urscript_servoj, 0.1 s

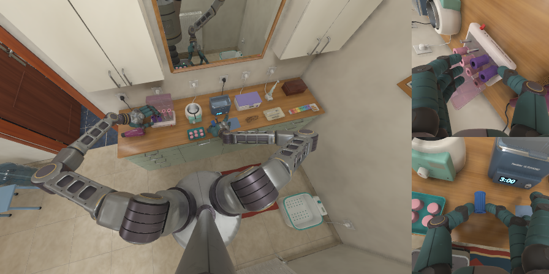R joints 73 87 43 126 1 -58 -12, 636 -245 41, 71 4 -70, 16 -98 11, 28, tips 0 -31 231, 37 140 225, 0 25 234, -37 140 224. L joints 64 80 60 83 -52 38 -66, 793 284 120, 36 -60 -71, -36 61 -70, 99, tips 0 65 232, 37 -62 235, 0 -62 235, -37 -62 235. Torso joints 283. Camera 36 -14 1163, 41 -10 -91, -23 -97 0
servoj([1.2796, 1.5199, 0.7536, 2.2022, 0.0173, -1.0084, -0.2076]) # right
rq_move(219) # right
set_thumb([0.000, -0.031, 0.231]) # right
set_index([0.037, 0.140, 0.225]) # right
set_middle([0.000, 0.025, 0.234]) # right
set_ring([-0.037, 0.140, 0.224]) # right
servoj([1.1181, 1.3956, 1.0396, 1.4523, -0.9079, 0.6653, -1.1499]) # left
rq_move(130) # left
set_thumb([0.000, 0.065, 0.232]) # left
set_index([0.037, -0.062, 0.235]) # left
set_middle([0.000, -0.062, 0.235]) # left
set_ring([-0.037, -0.062, 0.235]) # left
set_torso([0.283])

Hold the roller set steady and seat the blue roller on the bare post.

servoj([1.2780, 1.4772, 0.8176, 2.2976, 0.1187, -1.0857, -0.1946]) # right
rq_move(238) # right
set_thumb([0.000, -0.015, 0.226]) # right
set_index([0.037, 0.130, 0.230]) # right
set_middle([0.000, 0.002, 0.225]) # right
set_ring([-0.037, 0.129, 0.230]) # right
servoj([1.1232, 1.4011, 1.0407, 1.4546, -0.9098, 0.6589, -1.1574]) # left
rq_move(122) # left
set_thumb([0.000, 0.070, 0.232]) # left
